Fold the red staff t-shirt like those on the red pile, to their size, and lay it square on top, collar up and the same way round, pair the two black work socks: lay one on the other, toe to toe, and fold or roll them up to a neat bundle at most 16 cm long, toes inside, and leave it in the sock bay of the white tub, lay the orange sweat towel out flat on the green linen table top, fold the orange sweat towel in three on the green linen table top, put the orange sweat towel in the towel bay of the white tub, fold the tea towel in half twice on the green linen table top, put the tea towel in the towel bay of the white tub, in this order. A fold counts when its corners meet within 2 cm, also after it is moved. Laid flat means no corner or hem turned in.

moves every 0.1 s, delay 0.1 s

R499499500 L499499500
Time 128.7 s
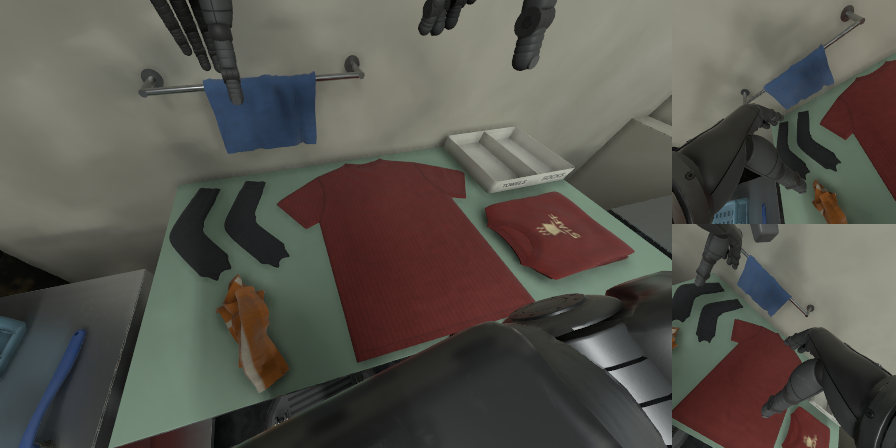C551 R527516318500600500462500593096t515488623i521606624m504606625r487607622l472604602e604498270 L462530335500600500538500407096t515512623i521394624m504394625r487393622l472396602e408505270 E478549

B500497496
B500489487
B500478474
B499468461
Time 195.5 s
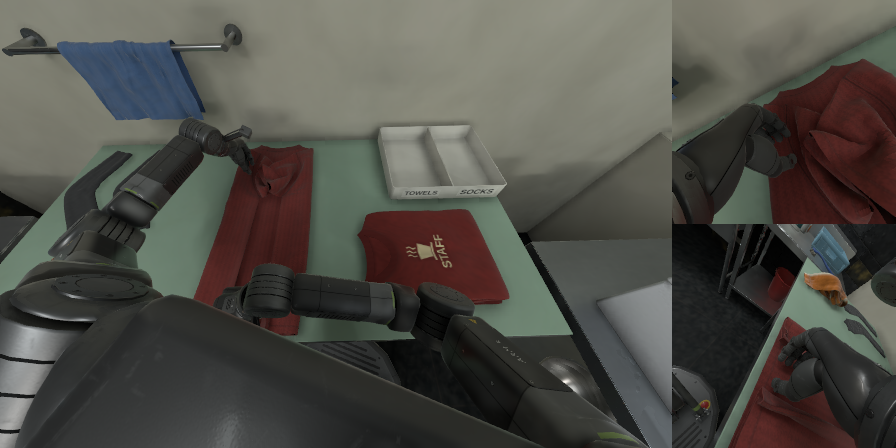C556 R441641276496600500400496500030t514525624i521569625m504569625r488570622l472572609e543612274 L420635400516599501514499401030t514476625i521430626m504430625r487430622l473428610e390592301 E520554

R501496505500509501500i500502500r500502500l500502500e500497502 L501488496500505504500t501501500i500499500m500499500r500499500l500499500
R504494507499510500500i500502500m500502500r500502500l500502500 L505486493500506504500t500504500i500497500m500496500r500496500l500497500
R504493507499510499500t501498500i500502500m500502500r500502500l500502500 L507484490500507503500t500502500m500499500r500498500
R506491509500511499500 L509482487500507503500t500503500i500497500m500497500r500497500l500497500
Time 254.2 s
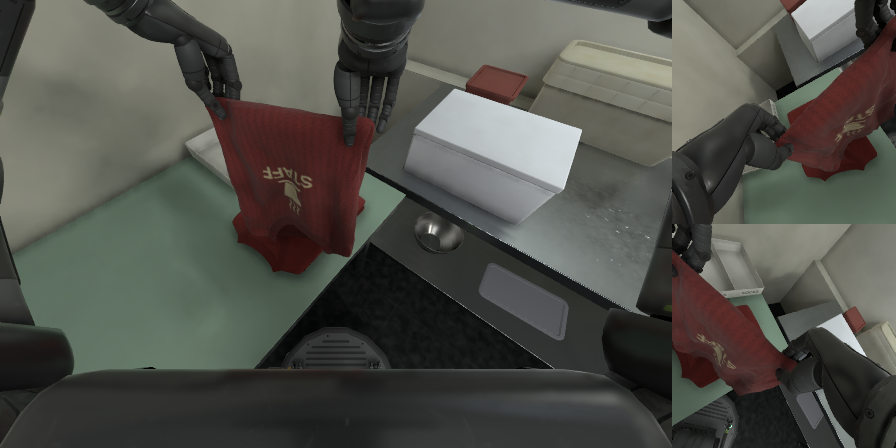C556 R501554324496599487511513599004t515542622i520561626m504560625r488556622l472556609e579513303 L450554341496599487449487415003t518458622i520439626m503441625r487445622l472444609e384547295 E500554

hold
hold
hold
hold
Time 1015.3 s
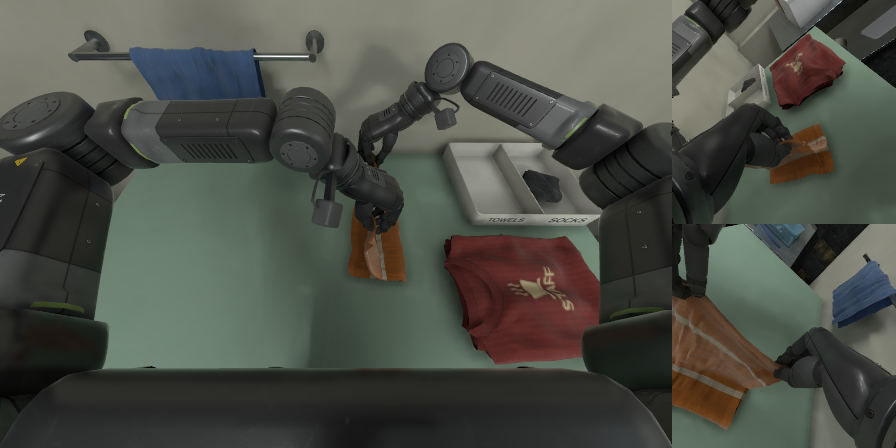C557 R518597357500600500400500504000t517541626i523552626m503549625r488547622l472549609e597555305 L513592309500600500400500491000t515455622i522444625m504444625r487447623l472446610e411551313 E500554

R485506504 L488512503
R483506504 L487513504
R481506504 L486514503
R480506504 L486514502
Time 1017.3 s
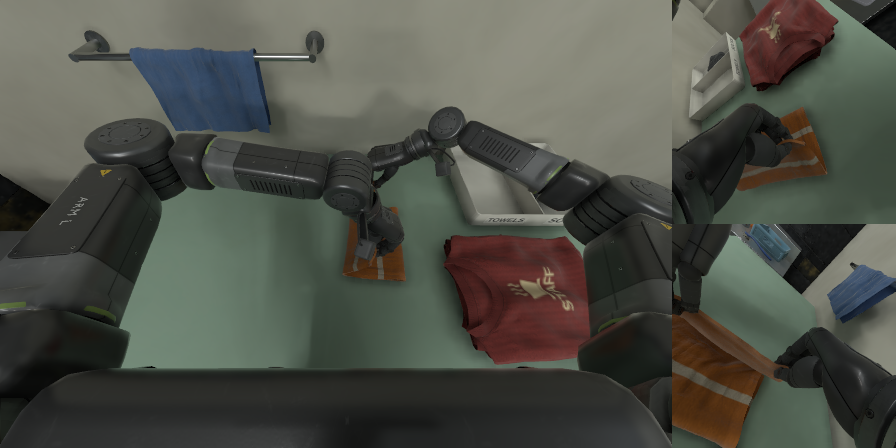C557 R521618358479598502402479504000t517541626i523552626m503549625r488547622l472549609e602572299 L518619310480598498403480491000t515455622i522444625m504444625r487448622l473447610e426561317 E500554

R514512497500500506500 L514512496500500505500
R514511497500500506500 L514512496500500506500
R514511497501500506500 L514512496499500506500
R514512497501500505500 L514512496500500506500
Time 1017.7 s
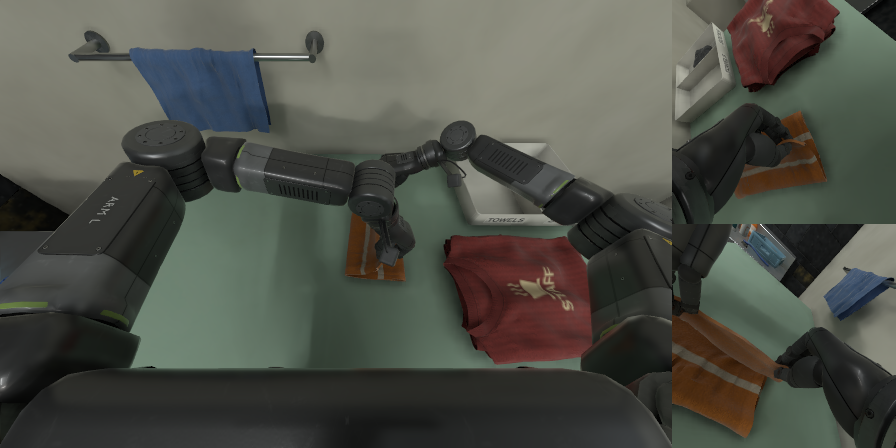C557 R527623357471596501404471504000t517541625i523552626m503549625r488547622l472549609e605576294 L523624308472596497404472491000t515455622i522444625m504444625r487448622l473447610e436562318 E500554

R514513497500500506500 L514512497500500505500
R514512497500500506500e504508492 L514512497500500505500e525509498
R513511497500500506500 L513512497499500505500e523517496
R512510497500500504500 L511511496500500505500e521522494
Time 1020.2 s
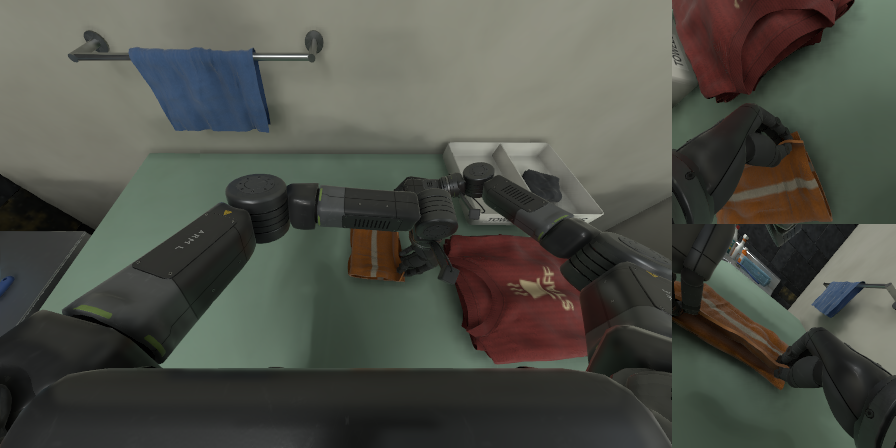C557 R541640355450587503414450504000t516541625i523553626m503549625r488547622l472549609e607589286 L538640306450587495414450492000t515455622i522444625m504444625r487448622l473447610e463581310 E500554

hold
hold
R500500499500500498500 L500499499500500498500i498515494
R500500499500500496500t501526489i496484493m501495497r500501500l500501500 L501500499500500496500t502485493i498511496m501505498r500499500l500499500
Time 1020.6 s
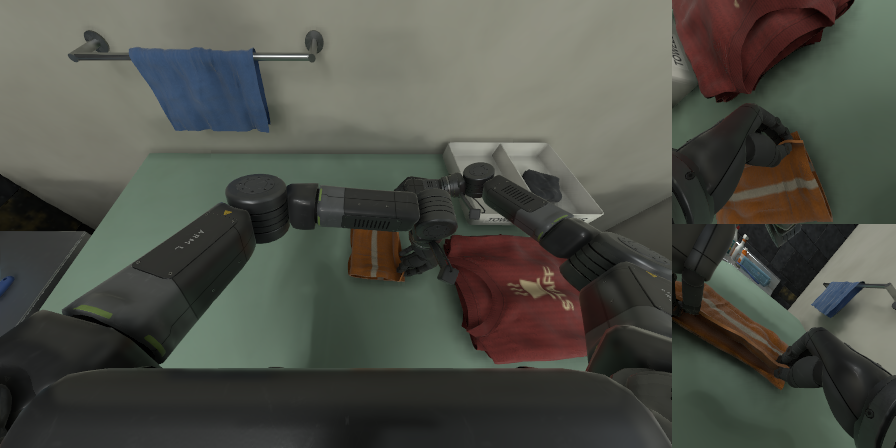C557 R541640355450586503414450504000t516541625i523553626m503549625r488547622l472549609e607589286 L538640306450587495414450492000t515455622i522444625m504444625r487448622l473447610e463581310 E500554

R502500499500500493500t500508496i498498499m501503499r500507500l499506500 L502501499501500493500t501500499i498502499m501499500r500494500l500495500
R503500499499500491500t499501499m501502500r500505500l500505500 L503500499501500491500t500509502i499498500m500498501r500494499l499493500
R504500499499500489500t500493499i500503498m501507500r500510500l500510501 L503500499501500490500t500515502i499493500m500492501r501492499l500493499
R503500499499500489500t499496500i499499498m500504501r500503500l500504500 L503500499501500490500t501511502i500496500m500496500r500497500
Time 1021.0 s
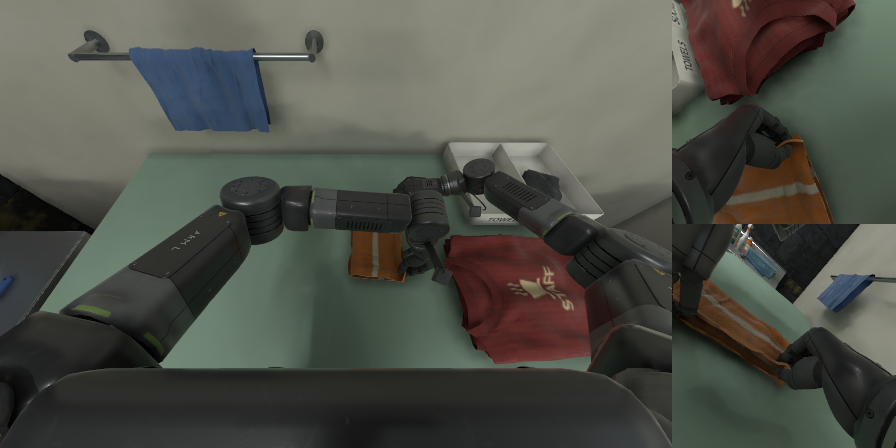C557 R543640355458591502409458504000t516542624i522556627m504552625r488552622l472554609e608587286 L539641306459591496409459491002t515460623i521443625m504443625r487443621l472441609e460582311 E500554

R503500499500500490500t499490500i499504498m500510501r500507500l500505499 L503500499501500490500t500510500i500493500m500493500r500493500l500492500
R503500499500500492500t499493500i499503499m500506501r500503500l500503499 L504499499501500491500t500502500i500498500m500498500r500497500l500496500
R504499499500500493500t499487499i499508499m501511500r500508500l500507500 L503499500501500493500t500505500i500494500m500494500r500493500l500493500
R504498499500500494500t500495500i500503501m500504500r500504500l500505500 L503499500501500494500t500502500i500497500m500498500r500497500l500497500
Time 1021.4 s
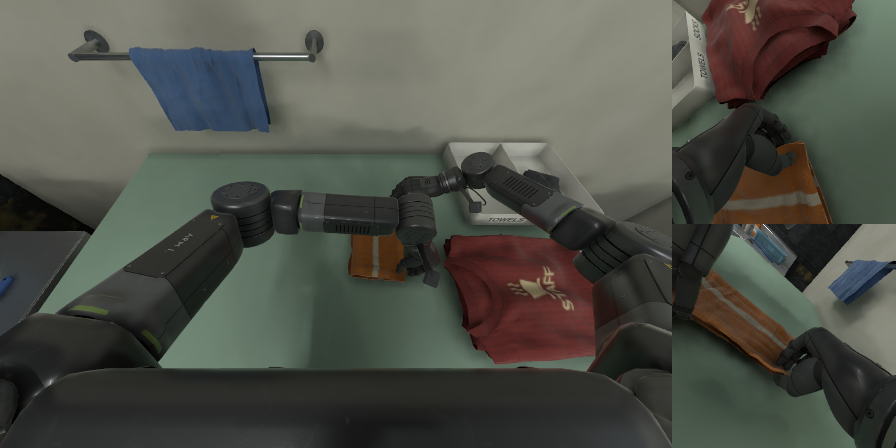C557 R545641355470595502405470504012t515533624i521559625m504561626r488559622l472560609e609583287 L542641306470595497405470491019t515471624i521436625m504436625r488436621l473434609e455585311 E500554

R503496499500500495500t500494501i500507501m500507500r500508500l500508500 L502497500500500495500t500506500i500494500m500494500r500494500l500494500
R501495499500500495500m500503500l500506500 L502495499500500494500t500502500i500498500m500498500r500498500l500498500
R499490499500499495500t500494500i500508500m500506500r500509500l500509500 L500490499501500495500t500505500i500495500m500495500r500495500l500495500
R498486499500500495500r500506500 L499487499501500495500i500497500
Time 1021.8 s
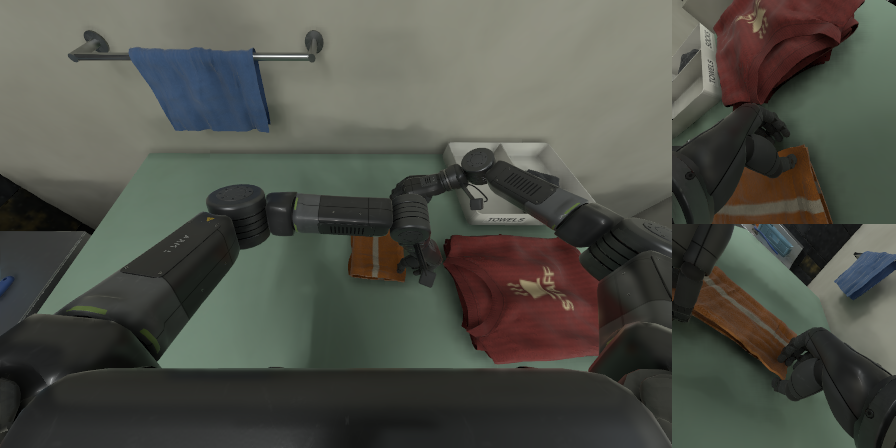C557 R547640355477597501403477504027t514525625i521567625m504568625r487568622l472569609e610581287 L543640306477597498403477491029t515475624i521431625m504431625r488431622l473429609e452587311 E500554

R498486499500501496500 L498487499501499496500
R499491500500504497500e504491500 L498491499500497497500i500499500
R499491501499507498500t501499500i500501500m500501500l500501500 L498491499500495498500r500499500
R499489501499510497500i500501500r500501500 L498489499501492497500t500501500i500499500m500499500l500499500
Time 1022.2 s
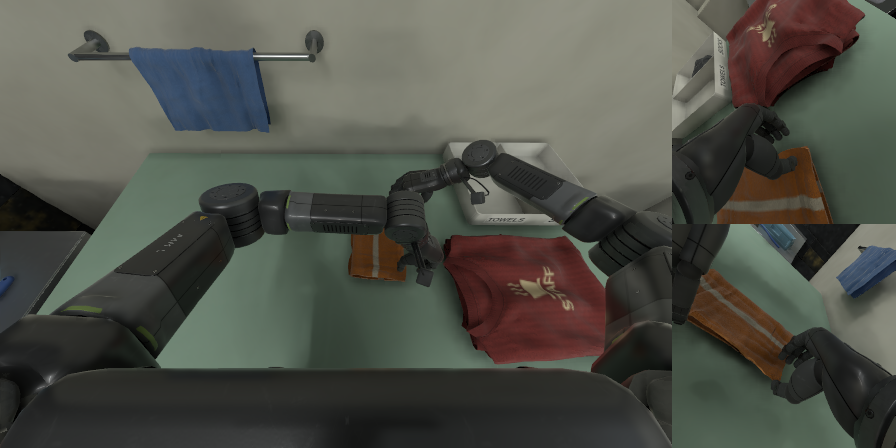C557 R547636355482598502402482507035t514522624i521572625m504572625r487573622l472574609e611578288 L543636306482598498402482489035t515478624i521428625m504428625r487427622l473425609e450586311 E500554

R499485502499512496500t500499500 L498486498501490496500
R498484502499514496500t500499500i500501500m500501500l500501500 L497485498501489496500t500501500i500499500m500499500r500499500l500499500
R498483503499515496500t500499500 L497484498501489496500
R498484502499515496500t500499500i500501500r500501500l500501500 L497484498501489496500t501501500i500499500m500499500r500499500l500499500
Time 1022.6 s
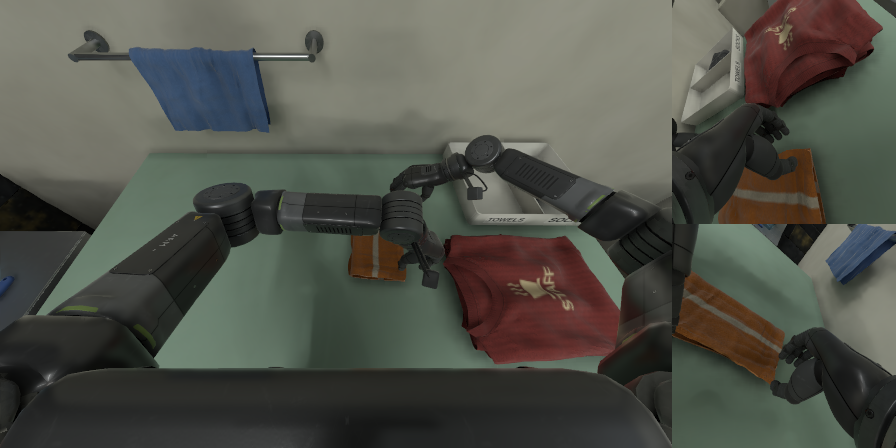C557 R546631356487599503404486524037t515521624i521573625m504573626r487574622l472575609e614573286 L542631306487599497404487476037t514479624i521427625m504427625r487426622l473425609e447586311 E500554

R499484503500514496500 L498484498501490496500
R498486502500512497500 L497486498501491497500t500501500
R499489501499509497500 L498489498501493498500
R499492501499506498500 L498493499501495498500e500497501
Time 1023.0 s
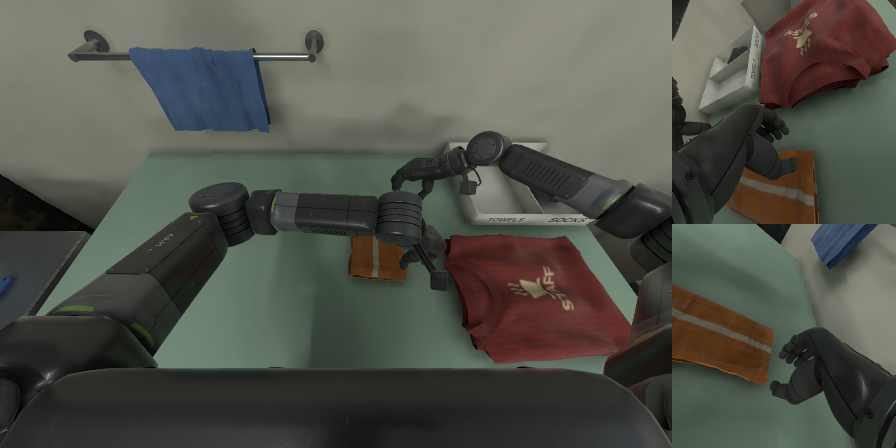C557 R546626358492600504409491540038t515520624i521574625m504574626r487574622l472576609e616569285 L542626306492600497407492463039t515480624i521426625m504426625r487426622l473424609e446586312 E500554

R499496500500503499500
hold
hold
hold
R498498500500502500500t500499500m500501500 L498499499500499500500
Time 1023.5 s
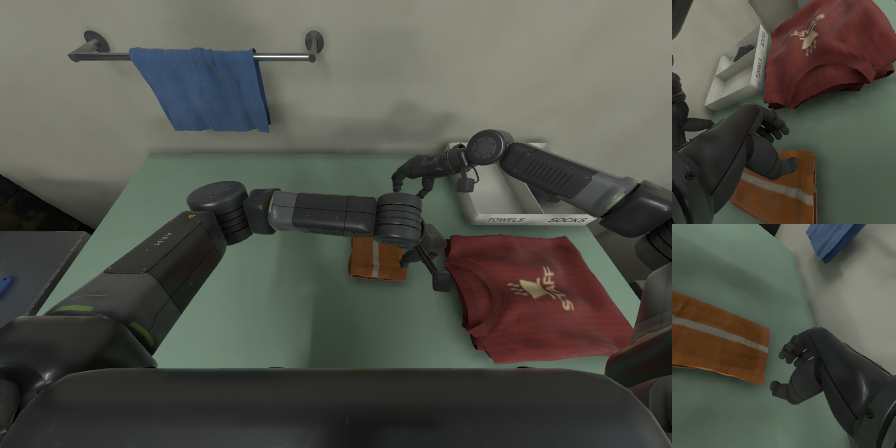C557 R547625358494600504411492544038t515520624i521574625m504574626r487574622l472576609e616568285 L542625306494600497409493460039t515480624i521426625m504426625r487426622l473424609e445586312 E500554

R496498502500504500500 L496499500500497500500t500501500i500499500r500499500l500499500
R493497505499508499500e497493506 L492500501501493499500
R490497507499511499500t500499500i500501500r500501500l500501500 L489501503501489499500t500501500m500499500
R488496509499513499500 L486502503501487499500
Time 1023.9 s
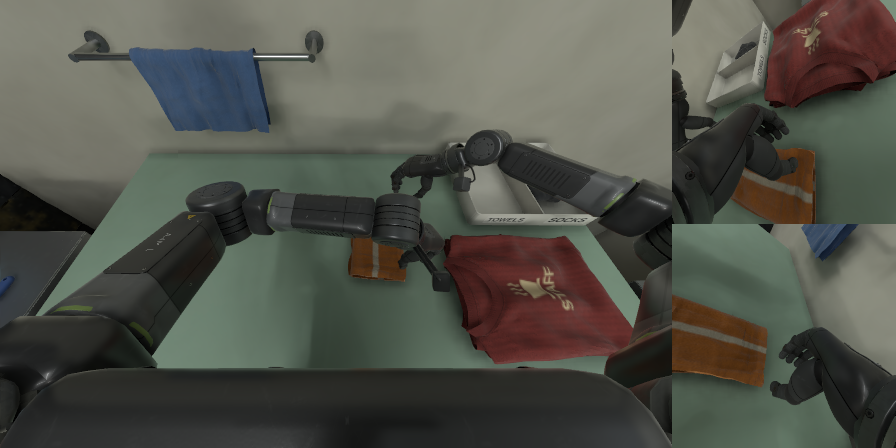C557 R545625359494600504413493549039t515520624i521574625m504574626r487574622l472576609e616567286 L541625306494600497410494456040t515481624i521426625m504426625r487425622l473423609e444586312 E500554

R487497509499515499500 L484502504502485499500t500501500i500499500m500499500r500499500l499499500
R487496511499516499500 L484502504502485498500
R488497510499516499500t500499500i500501500m500501500l501501500 L485502504502485498500t500501500m500499500
R487496511500516499500 L484502504501485499500l500499500
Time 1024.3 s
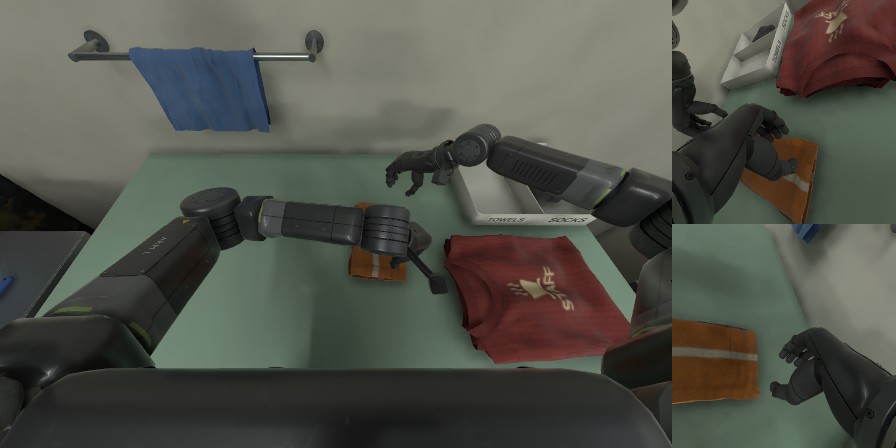C557 R541624363496600503424495565041t515519624i521574625m504574626r487575622l472577609e613564290 L536626308497600498420496440041t515481624i521425625m504425625r487424622l472422609e441589310 E500554

R487497511499516499500l500501500 L484502503501485499500t500501500i500499500r500499500
R487497511499516499500 L484502504502485499500
R487496511499516499500r500501500l500501500 L485502504502485499500t500501500m500499500r500499500l500499500
R487496511499516499500 L485502504502485499500e495504497
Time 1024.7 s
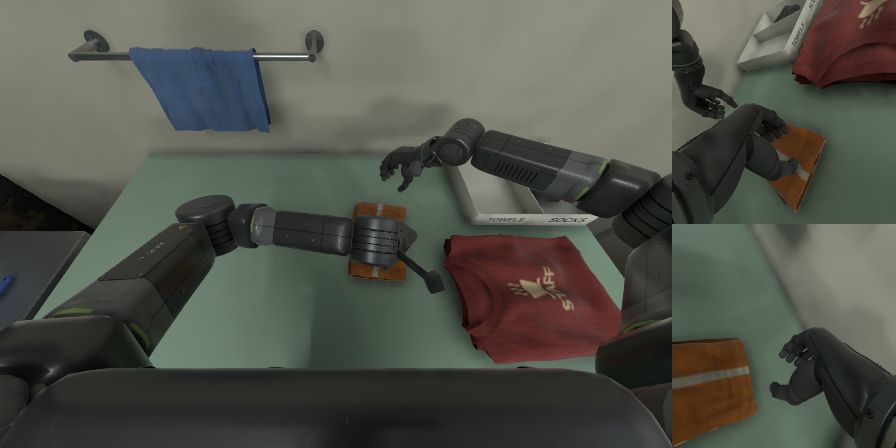C557 R537623367498600502439497579042t515518624i521575625m504575626r487575622l472578609e609564294 L530627310499600500433499425043t515482624i521424625m504424625r487423622l472422609e437592309 E500554

R488496511499516499500 L485502504502485498500t500501500i500499500r500499500e495504497
R488496510499515499500 L485502504502486499500
R489497508500513499500t500499500i500501500m500501500 L487502503501488499500
R491497506500510499500 L490501502501491499500
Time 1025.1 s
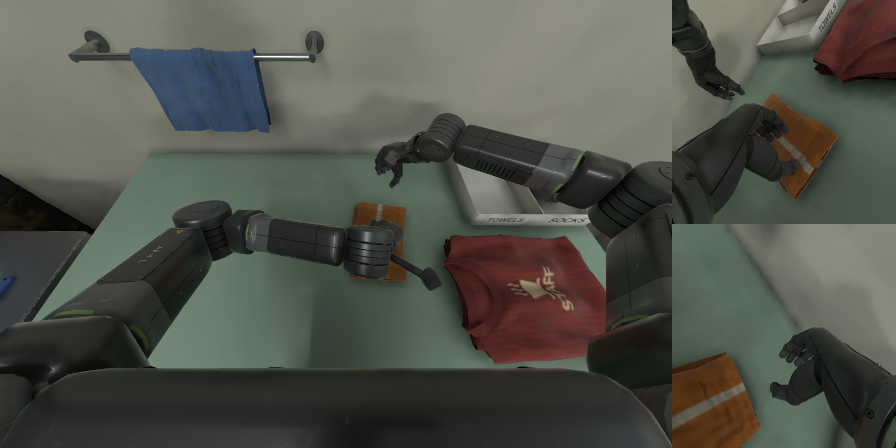C557 R533622371499600501455499589042t515518624i521575625m504575626r487576622l473578609e604564299 L525628312501600502448502415044t515483624i521423625m504423625r487423622l472421609e435594308 E500554

R495498504500507499500 L493500501501494499500
L496500500500497500500
hold
R499499499
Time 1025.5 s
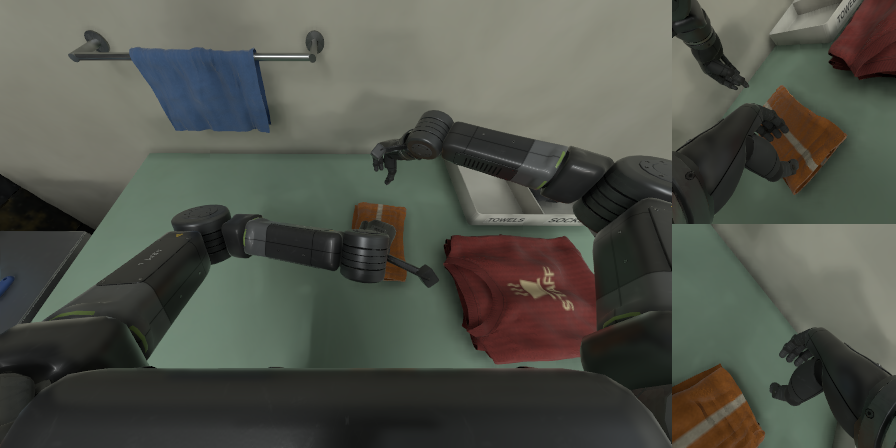C557 R531622374500600501466500594044t515518624i521576625m504576626r487576622l473578609e601564302 L522629313501600503458503409045t515483624i521423625m504423625r487422622l472421609e435596306 E500554

hold
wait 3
L500498500
hold
hold
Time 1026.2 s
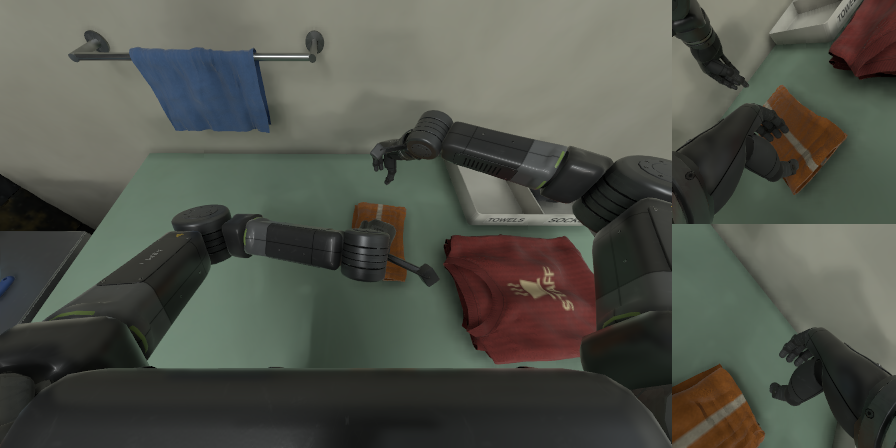C557 R530622374500600501466499594044t515518624i521576625m504576626r487576622l473578609e600564302 L522629313501600502458503409045t515483624i521423625m504423625r487422622l472421609e435596307 E500554

hold
L499504499
L499509499
L499514499
L499516499
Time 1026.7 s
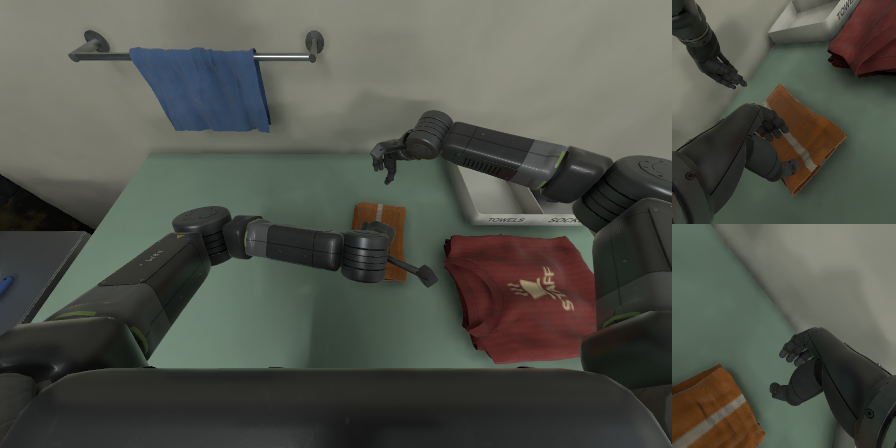C557 R530622374500600501466499594044t515518624i521576625m504576626r487576622l473578609e600564302 L522631313501600502458503409045t515483624i521423625m504423625r487422622l472421609e434596306 E500554

L499518499
L499517499
L498515499
L499512499
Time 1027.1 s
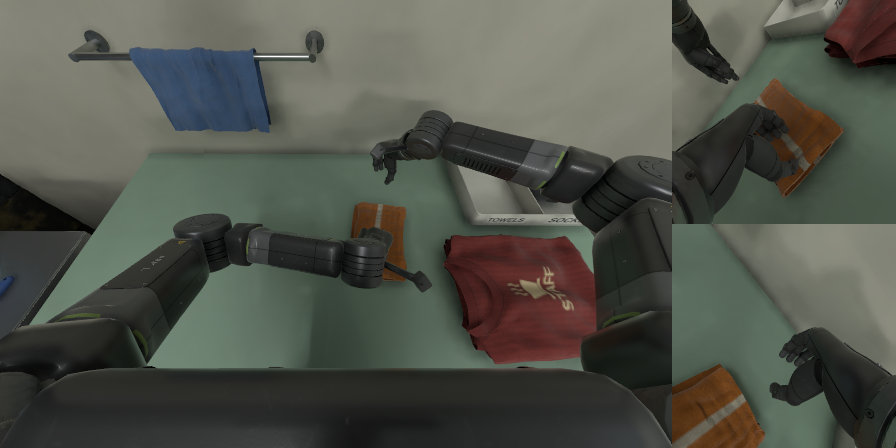C557 R530622374500600501466499594044t515518624i521576625m504576626r487576622l473578609e600564302 L522637313501600502458503409045t515483624i521423625m504423625r487422622l472421609e433599304 E500554

L499509499e499501499
L499506499
L499504499
L499504500t501498500i500502500m500501500r500502500l500502500
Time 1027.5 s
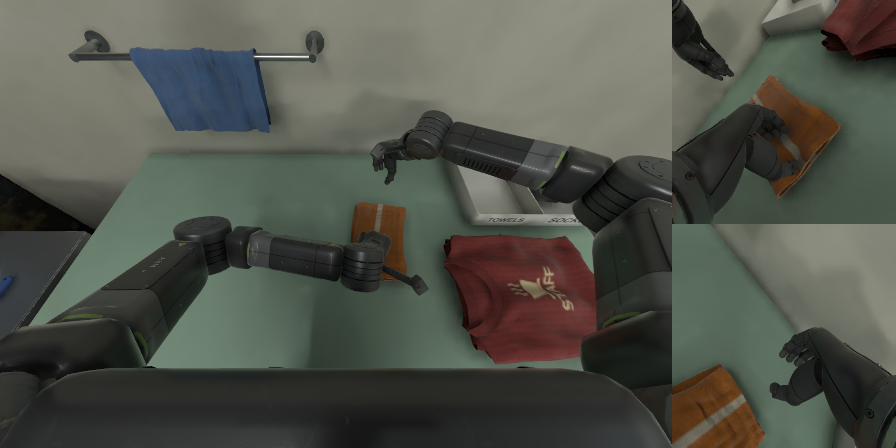C557 R531622374500600501466499594044t515518624i521576625m504576626r487576622l473578609e600564302 L522642313501600503458503409045t515483624i521423625m504423625r487422622l472421609e433600303 E500554

R499499499 L500504500t501494500m500502500r500506500l500506500
L500503501t501487498i500506499m500503499
L500503501t502477495i499511498m501506498r500504500
L500503502501500500500t503470492i499515497m501508498r500503500l500502500
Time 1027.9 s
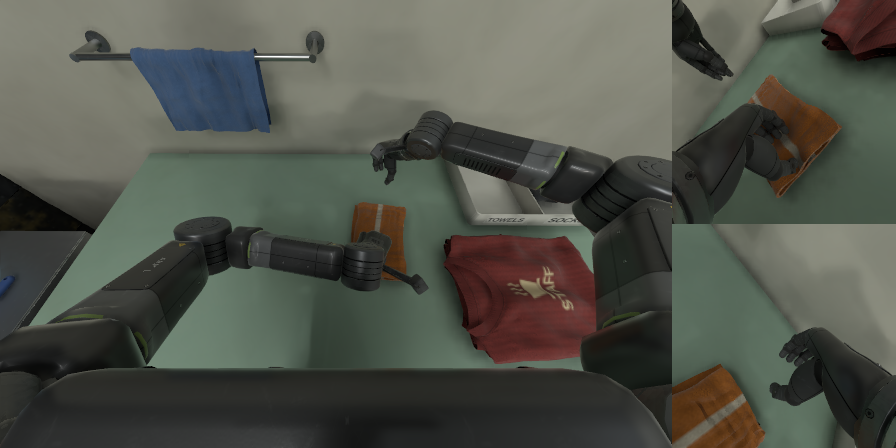C557 R531622374500600501466499594044t515518624i521576625m504576626r487576622l473578609e600564302 L522642314501600503458503409037t515478624i521426625m504426625r487428622l472426609e433601304 E500554

L500502502t503476493i499514498m500508499r500504500l500503500
Li500511497m500507499r500505500l500505500
L499501500t501492498i500510498m500506500r500505500l500506500
L499501501500500500500t500494499i500508499m500506500r500505500l500505500
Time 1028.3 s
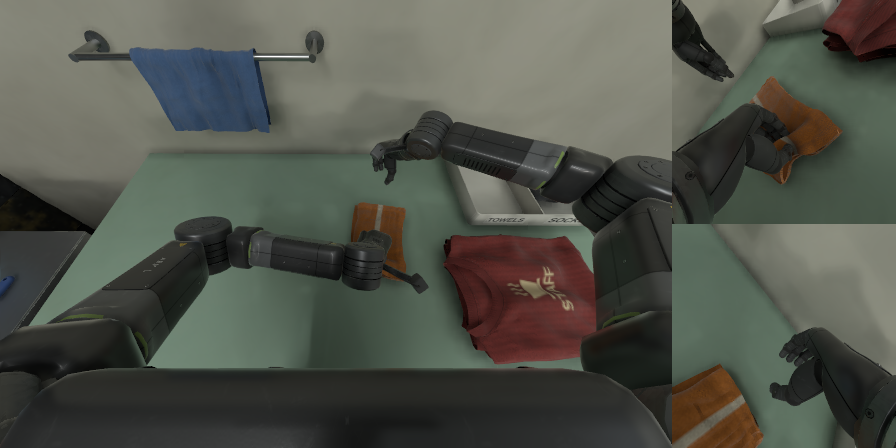C557 R530622374500600501466500594044t515518624i521576625m504576626r487576622l473578609e600564302 L523642315501600504458504409011t517459620i521434624m504432624r487432622l472430609e433601303 E500554

L500502501t500496499r500504500l500504500
L500502502t500494498i500508498m500506499r500504500l500504500
L500502502501500500500t500494498i500507498r500504500
L500502502t500492498i500507498l500502500
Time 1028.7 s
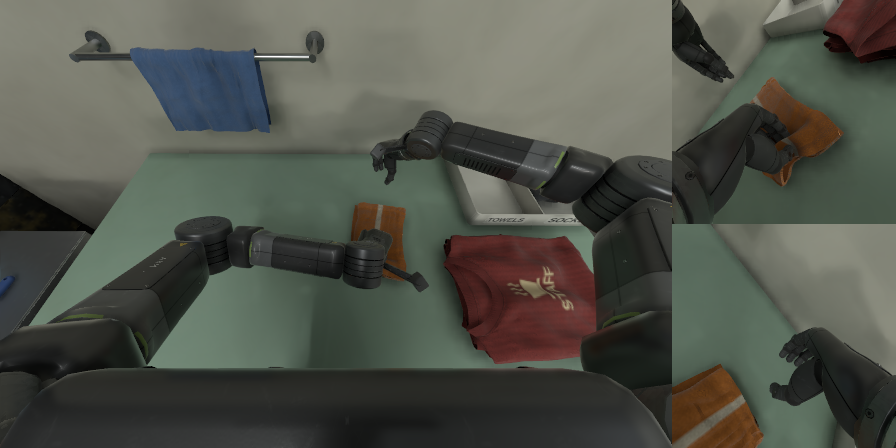C557 R531622374500600501466499594044t515518624i521576625m504576626r487576622l473578609e600564302 L523642316502600504458504409010t517461621i521437624m504436624r487437622l473436609e433601304 E500554

L500502502t501486495i500510497m501506498
L499502502t501483493i500511496l500501500
L499502503501499499500t501482493i500512496m500506498r500501500
L500502503m500506498l500501500
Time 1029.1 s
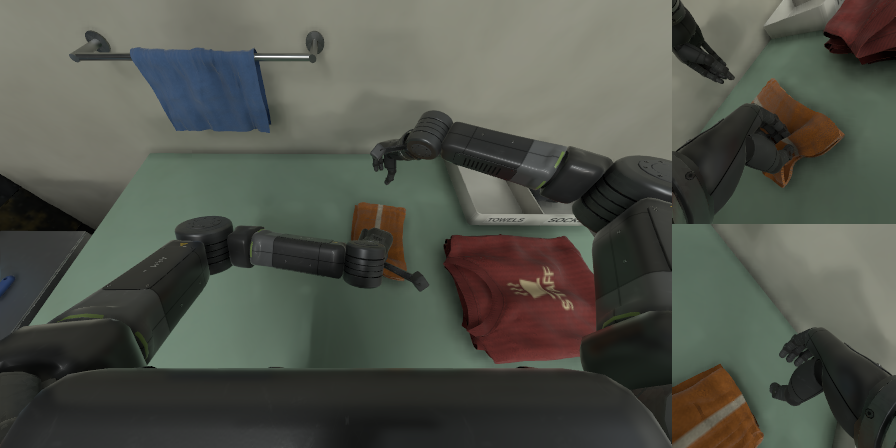C557 R531622374500600501466499594044t515518624i521576625m504576626r487576622l473578609e600564302 L524642316502600505458505409008t517460621i521438624m504437624r487440622l473438609e434600304 E500554

L500502503502500499500t501482492i499513496m500507498r500501500l500501500
Lt501482492i499514496r500502500l500501500
L499502502502500500500l500501500
L499502502t501481492m501507498l500502500
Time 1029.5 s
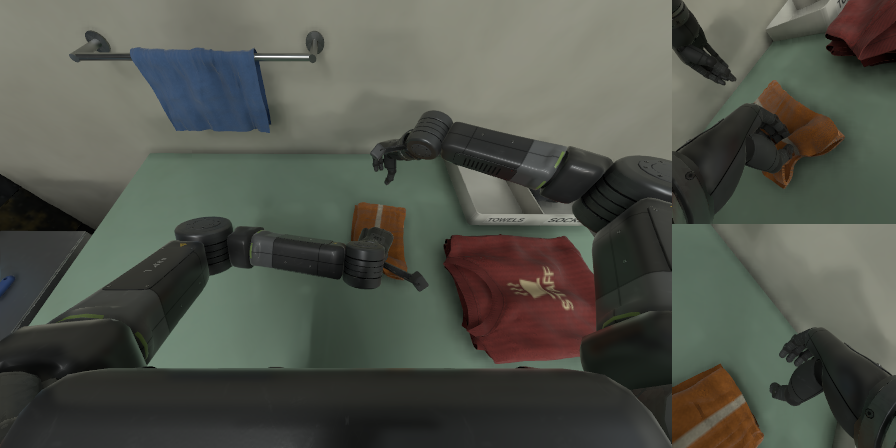C557 R531622374500600501466499594044t515518624i521576625m504576626r487576622l473578609e600564302 L524642317503600507458508410007t517460621i521438625m504438625r487441622l473439609e433601304 E500554

L499503502501500500500t501480491i499514495m501508497r500502500
Li499515495
Lm500508497l500501500
hold
Lt501479491
L498502501r500501500l500501500
L498501501502499499500i499515495m500508497
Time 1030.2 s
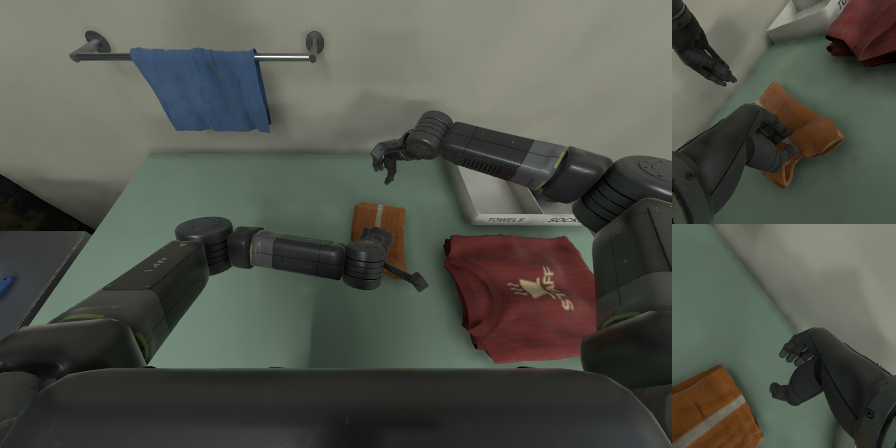C557 R531622374500600501466499594044t515518624i521576625m504576626r487576622l473578609e600564302 L524642317504600508458509410006t517460622i521438625m504439625r487443622l473441609e433601304 E500554

L498499501504499498500r500502499
L498497499506500497500
L498495499509500496500t501478491i499516494m501509497
L498493498512500495500l500501500e495502498
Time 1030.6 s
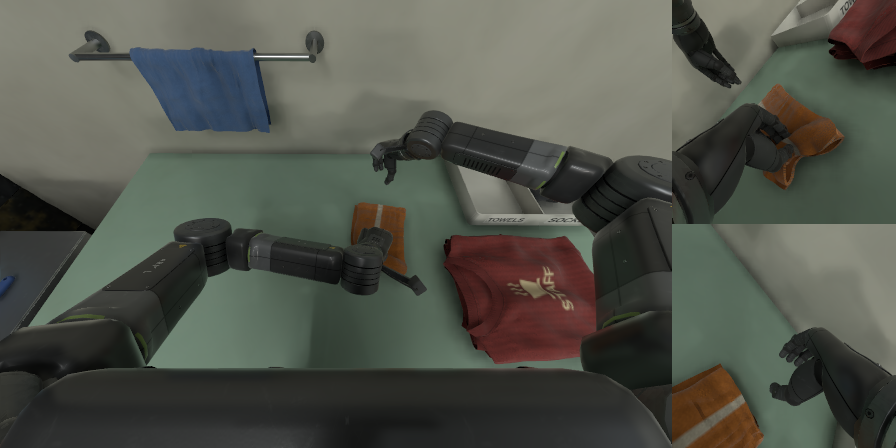C557 R530622374500600501466499594044t515518624i521576625m504576626r487576622l473578609e600564302 L524641318506599514459515410006t517459622i521438626m503439625r487444621l473442609e432601303 E500554

L498493497513500494500t501478490i499517494r500501500e496502498
L498493496513500494500i499518494m501510496r500502500l500502500
L498495496513500494500
L498496497513500494500i500519493m501511495
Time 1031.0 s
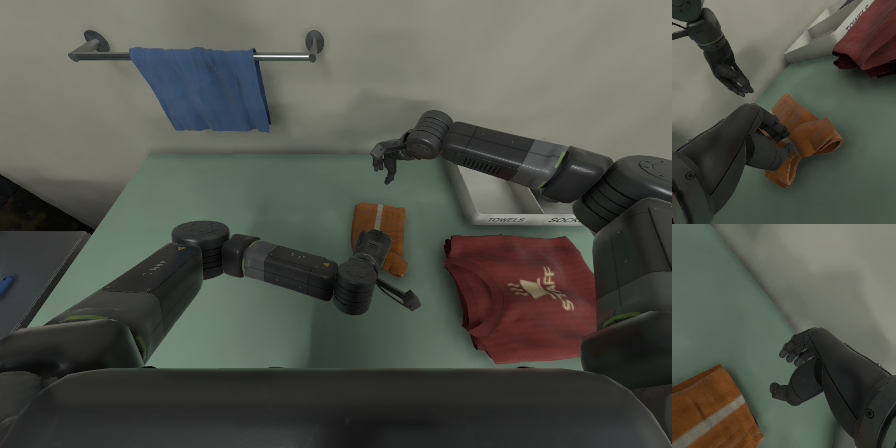C557 R530622374500600501466499594044t515518624i521576625m504576626r487576622l473578609e600564302 L524639317514594530460533414005t517458622i520437626m504438626r487444622l473444609e431602302 E500554

L499497498512500495500t502479490
L499498498509500496500
L499499498506500497500
hold
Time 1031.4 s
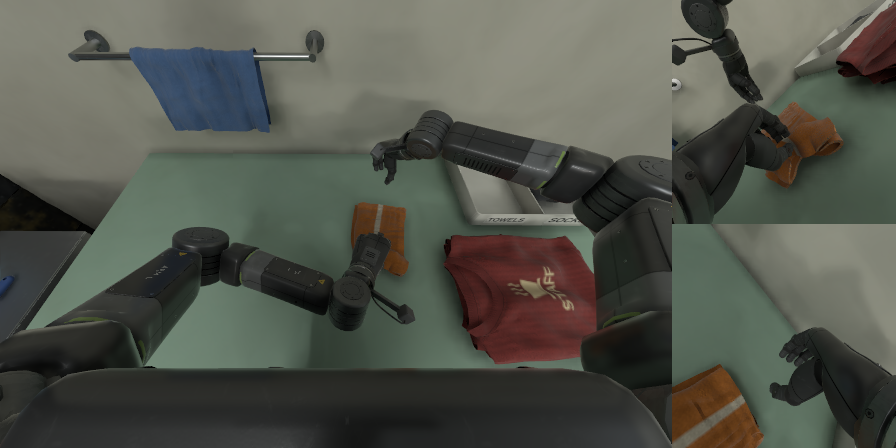C557 R530622374500600501466499594044t515518624i521576625m504576626r487576622l473578609e600564302 L524638317519588543463547420004t517457622i521437626m505438626r487445622l473444609e429605300 E500554

hold
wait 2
R499500496500501500500
R498502492500502500500i500499500m500499500
R497506485500505500500e504500497
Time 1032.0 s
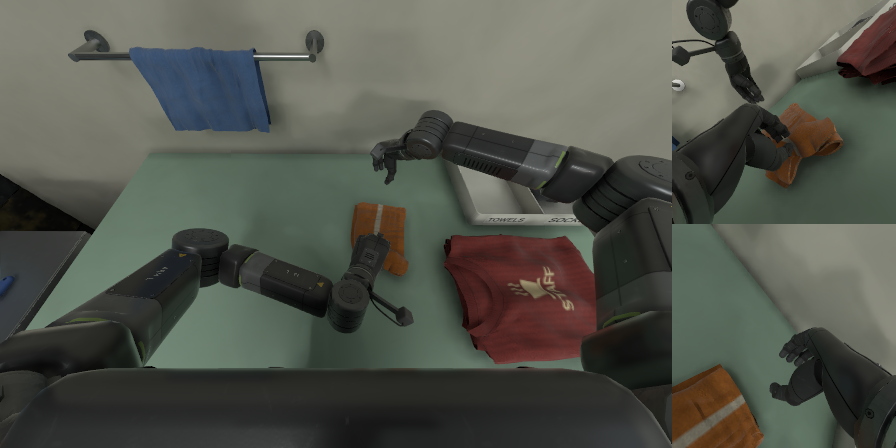C557 R530622374500600501467499594044t515518624i521576625m504576626r487576622l473578609e600564302 L524638317520588544463548421004t517457622i521437626m505438626r487445622l473444609e429605299 E500554

R497510479501507500500t500501500
R496512475501508500500
R496514472500508500500i500499500r500499500l500499500
R495514471500509500500
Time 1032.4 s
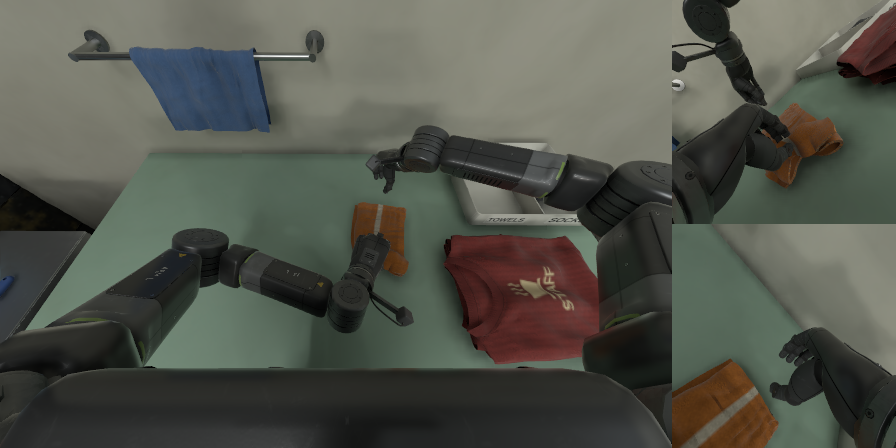C557 R530625367500600501474499597042t515518624i521575625m504575626r487576622l473578609e602566300 L524638317520588544463548421004t517457622i521437626m505438626r487445622l473444609e429605299 E500554

R496514471501509500500m500499500
R495513472501509500500
R496512475501508500500
R496509481500506500500
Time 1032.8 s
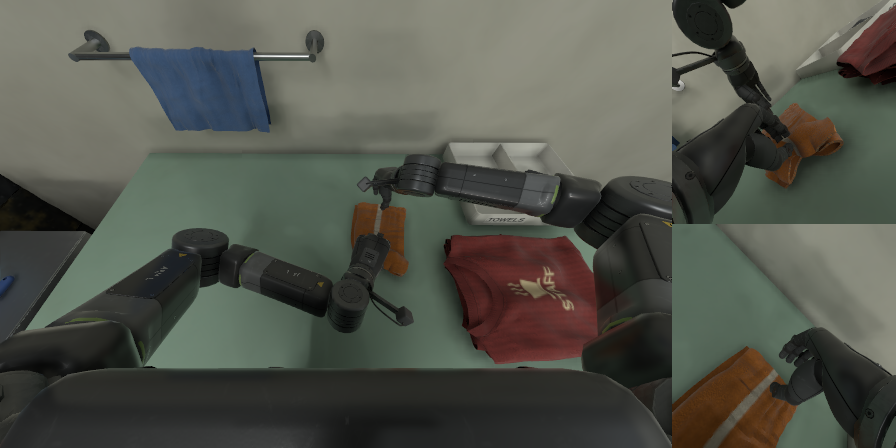C557 R528631356500600502486498599041t515518624i521575625m504575626r487575622l473578609e603571298 L524638317520588544463548421004t517457622i521437626m505438626r487445622l473444609e429605299 E500554

R498507488500504499500
R498510494
R499516497e498505500
R499519499
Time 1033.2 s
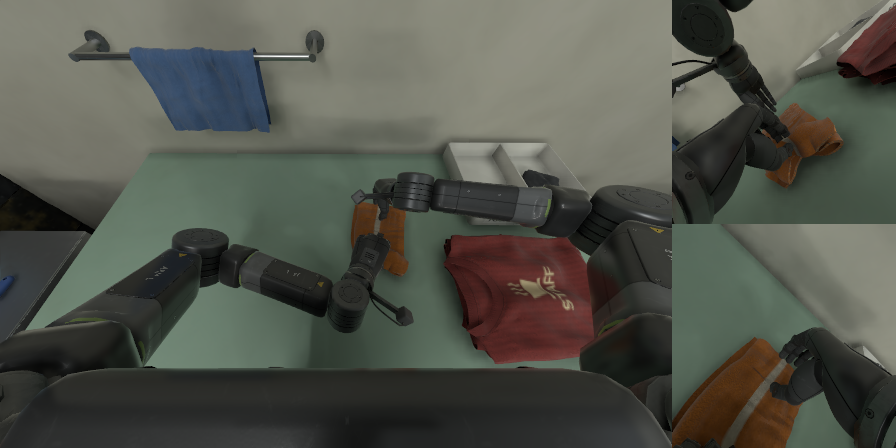C557 R528635351501600503492497600041t515518624i521574625m504575626r487575622l473578609e603574298 L524638317520588544463548421004t517457622i521437626m505438626r487445622l473444609e429605299 E500554

R499516500
R499511499
R499506499t500502500i500498500m500498500r500498500l500498500
R499503498t501505500i500497500r500493500l500493500
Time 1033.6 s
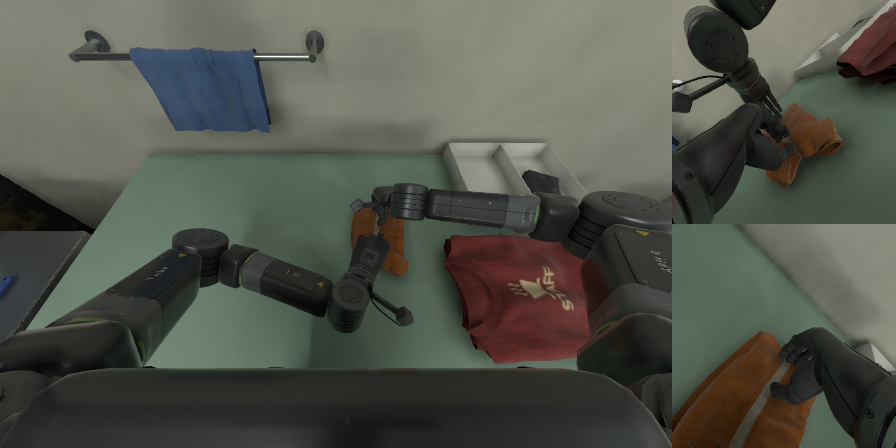C557 R528641351501600503492498600041t514518624i521574625m504575626r487575622l473578609e602577298 L524638317520588544463548421004t517457622i521437626m505438626r487445622l473444609e429605299 E500554

R499503497t501514498i500493499m500496499
R499502496t502524494i500487497m500493498l500495500
R500502496500500500500t503529491i500484496m500491497r500497500l500497500
R500502496t503522493i500486497m500491498r500496500l500496500
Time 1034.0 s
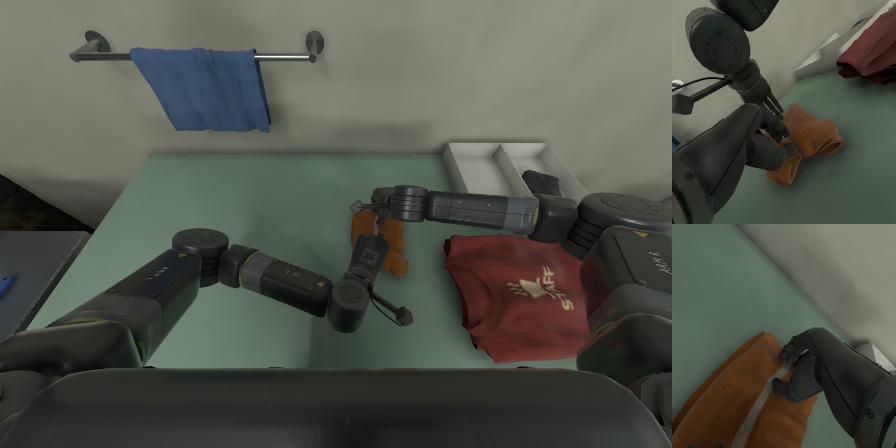C557 R527642351500600503492497600032t515525624i521571625m504572625r487569622l473571609e602577298 L524638317520588544463548421004t517457622i521437626m505438626r487445622l473444609e429605300 E500554

R500501496i500490498m500493499r500495500l500495500
R500501495500500500500t501510497m500494500r500495500l500495500
Ri499490497m500494499r500495500l500496500
R500502495t501509497m500494499r500495499l500496500
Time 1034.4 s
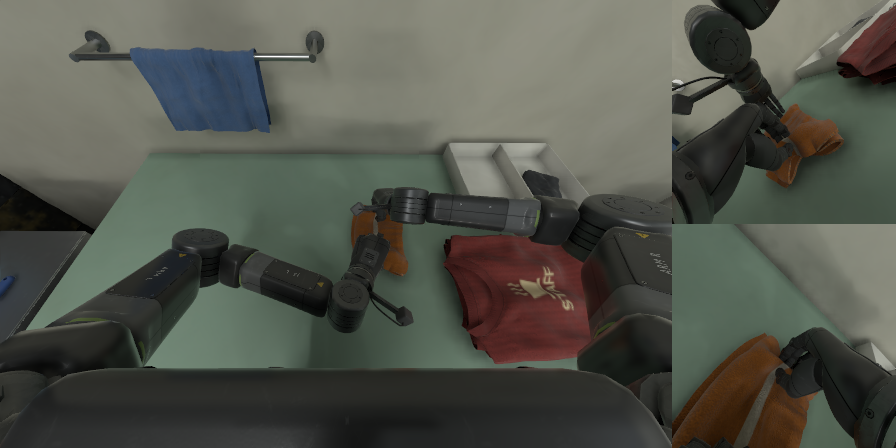C557 R528642350500600504492496600008t517541620i521563624m504565624r487564622l472565609e603577297 L524638317520588544463548421004t517457622i521437626m505438626r487445622l473444609e429605299 E500554

R500502495500500500500t501510496i500489497m500493498
R500502494t501511496i500488497l500498500
R500502494t501513495i500487496m500493498r500497500
R500502494500500500500t501515494i499486496m501492498l500499500
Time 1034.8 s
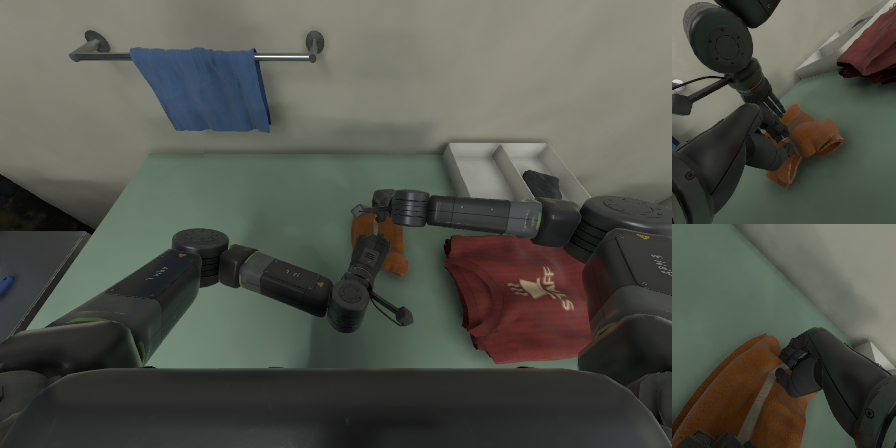C557 R528642349500600505492495600007t517541620i521563624m504563624r487561622l472561609e603578296 L524638317520588544463548421004t517457622i521437626m505438626r487445622l473444609e429605299 E500554

R500502494t501516493i499485495r500497500l500498500
R500502494i500484495m501492497
R500502494500500499500t502517493i500484495m500491497r500497499l500498500
R500502495501500499500
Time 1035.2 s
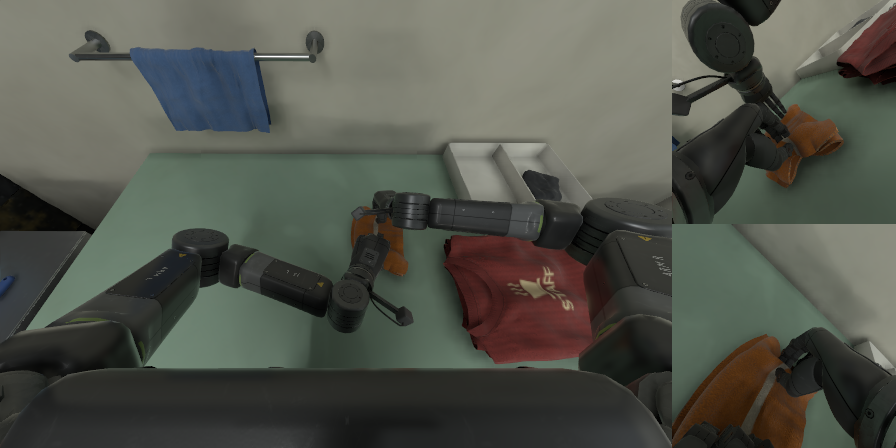C557 R528642348500600505492495600006t517541621i520562625m504562625r487559622l472559609e604578296 L524638317520588544463548421004t517457622i521437626m505438626r487445622l473444609e429605299 E500554

R500503495t501518492i499484494r500497499l500499500
R500503496500500500500i499483494m500491497r501497500l500498500
Rt502518492r501497500
hold
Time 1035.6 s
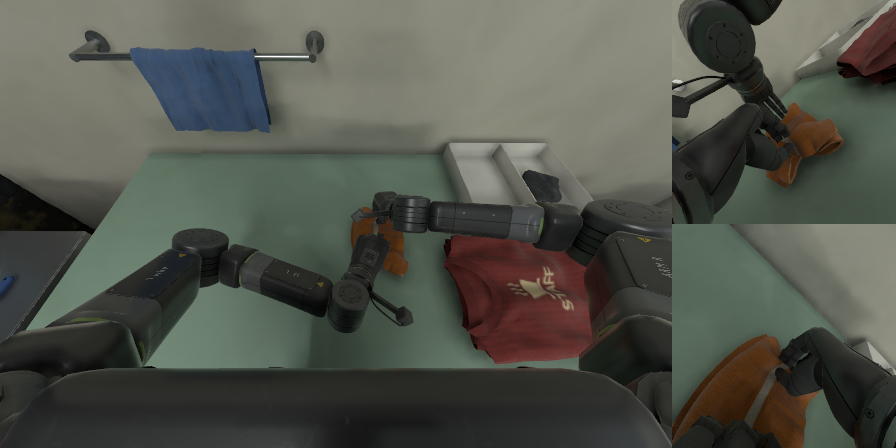C557 R528642347500600507492493599005t517542621i520562625m504562625r487558622l472558609e604578295 L524638317520588544463548421004t517457622i521437626m505438626r487445622l473444609e429605299 E500554

Rt502519492i500482494m501490496r500497499
hold
hold
Rt501520491i499481493r500497499l500499500
hold
hold
Rm500489496r501497499
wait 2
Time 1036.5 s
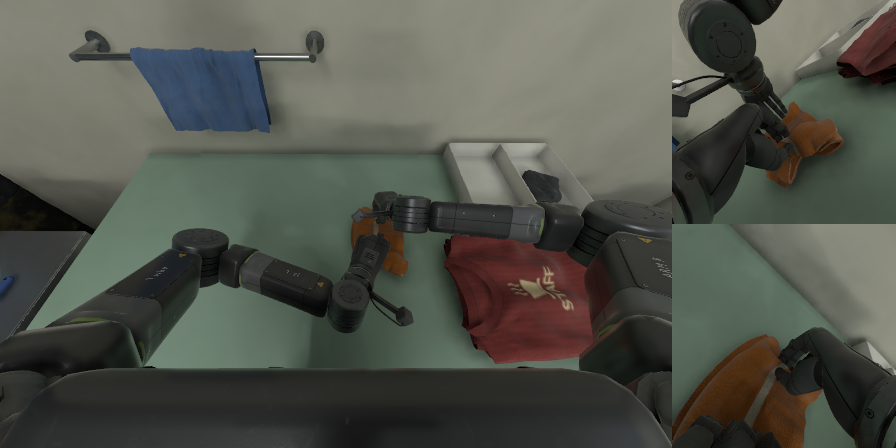C557 R528642347500600507492493599005t517542622i521562626m504561626r487556622l472556609e604578295 L524638317520588544463548421004t517457622i521437626m505438626r487445622l473444609e429605299 E500554

Rr500497499l500499500
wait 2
R500501496 L500498500
R500499497 L500496500
R500495497t502521490 L499493500
R500491498i499481493 L499490499
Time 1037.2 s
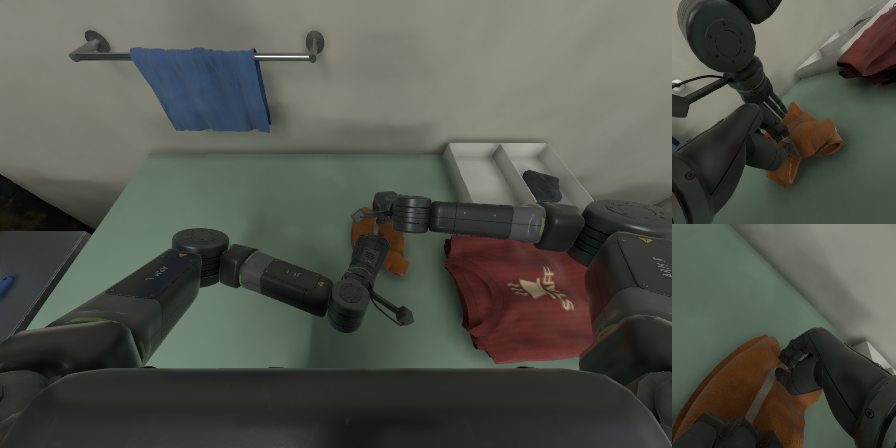C557 R528641347500600507492493599005t517542622i521562626m503560626r487555622l472555609e604578295 L524637317520588544463548421004t517457622i521437626m505438626r487445622l473444609e429605299 E500554

R500487499 L499488499e502494505
R499484500i499481493m501490496r501497500 L499486499
R499483500 L499486499
R499483500t502522490i500481493e501489503 L499486499
